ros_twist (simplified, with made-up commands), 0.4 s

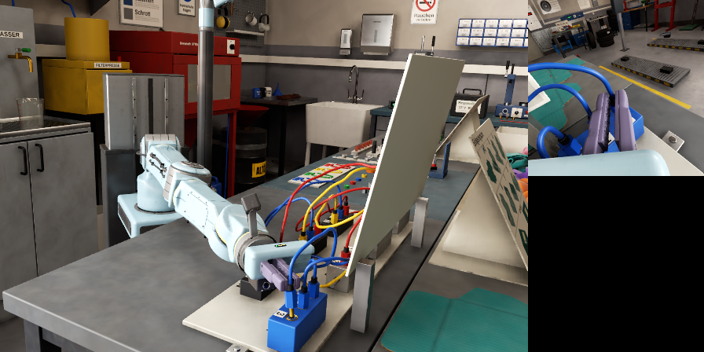R 985 -54 96, 100 -5 0, -5 -100 0, 7. Camera 1506 -349 393, -87 43 -24, 43 90 4

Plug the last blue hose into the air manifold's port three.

twist: {linear: {x: 0.000, y: 0.002, z: -0.016}, angular: {x: 0.00, y: 0.00, z: 0.00}}
gripper: {position: 0.000}
